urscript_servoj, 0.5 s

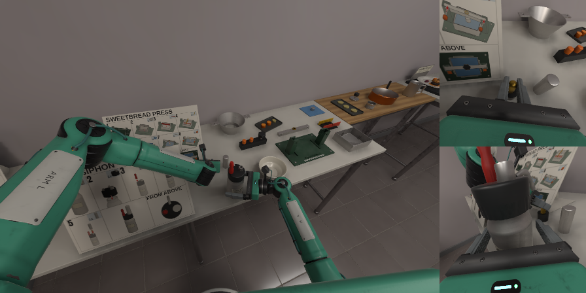R joints 5 12 -6 92 -89 67 -81, 555 -96 69, 29 94 -14, 95 -30 0, 100. L joints 85 7 -130 85 -162 56 118, 699 -12 56, 80 -11 -59, -13 -99 0, 17. Torso joints 771. Base. Camera 135 -9 705, 71 -7 -70, -10 -100 0
servoj([0.0851, 0.2059, -0.1074, 1.6098, -1.5539, 1.1765, -1.4053]) # right
rq_move(23) # right
servoj([1.4815, 0.1230, -2.2655, 1.4846, -2.8200, 0.9746, 2.0682]) # left
rq_move(217) # left
set_torso([0.771])
set_base([0.000, 0.000, 0.0000])

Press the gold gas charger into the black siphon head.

servoj([0.0853, 0.2084, -0.1072, 1.6115, -1.5575, 1.1727, -1.4007]) # right
rq_move(121) # right
servoj([1.4757, 0.1208, -2.2679, 1.4751, -2.8159, 0.9668, 2.0662]) # left
rq_move(255) # left
set_base([0.000, 0.000, 0.0003])
